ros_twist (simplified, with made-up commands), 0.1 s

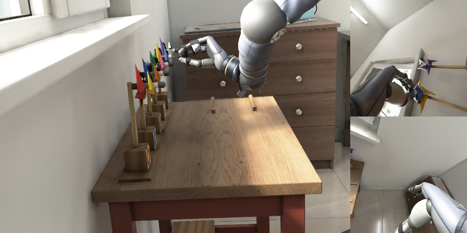R 545 -226 419, 0 0 -100, 100 0 0, 96, tips 15 -12 123, 21 106 124, 4 106 125, -13 107 122, -28 104 102. L 606 271 197, 81 58 0, -43 60 -67, 6, tips 15 -34 125, 24 -55 126, 7 -56 125, -10 -42 59, -22 -40 54. Base. Camera -214 1243 393, 64 -71 -29, -76 -65 -8

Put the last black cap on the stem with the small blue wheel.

right_twist: {linear: {x: 0.000, y: 0.000, z: 0.000}, angular: {x: 0.00, y: 0.00, z: 0.00}}
right_gripper: {position: 0.096}
right_thumb: {thumb_x: 0.000, thumb_y: 0.000, thumb_z: 0.000}
right_index: {index_x: 0.000, index_y: 0.000, index_z: 0.000}
right_middle: {middle_x: 0.000, middle_y: 0.000, middle_z: 0.000}
right_ring: {ring_x: 0.000, ring_y: 0.000, ring_z: 0.000}
right_little: {little_x: 0.000, little_y: 0.000, little_z: 0.000}
left_twist: {linear: {x: 0.027, y: 0.026, z: 0.008}, angular: {x: 0.00, y: 0.00, z: 0.00}}
left_gripper: {position: 0.000}
left_thumb: {thumb_x: 0.000, thumb_y: 0.000, thumb_z: 0.000}
left_index: {index_x: 0.000, index_y: 0.000, index_z: 0.000}
left_middle: {middle_x: 0.000, middle_y: 0.000, middle_z: 0.000}
left_ring: {ring_x: 0.000, ring_y: 0.000, ring_z: 0.000}
left_little: {little_x: 0.000, little_y: 0.000, little_z: 0.000}
cmd_vel: {linear: {x: 0.000, y: 0.000}, angular: {z: 0.00}}
